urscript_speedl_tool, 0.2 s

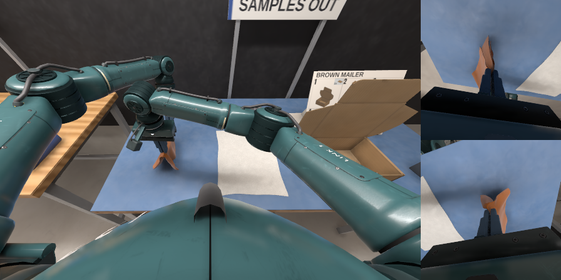R -164 389 302, -2 100 5, -100 -2 2, 2. L -164 388 437, -1 95 -31, 100 0 -3, 4. Base. Head 0 49. Camera 526, 0 75 66, 100 0 0

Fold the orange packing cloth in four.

speedl(in_tool([0.008, -0.153, 0.166, 0.00, 0.00, 0.00]), a=5) # right
rq_move(243) # right
speedl(in_tool([0.052, 0.151, 0.159, 0.01, 0.02, -0.01]), a=5) # left
rq_move(255) # left
set_base([0.000, 0.000, 0.00])
set_head([0.00, 0.00])
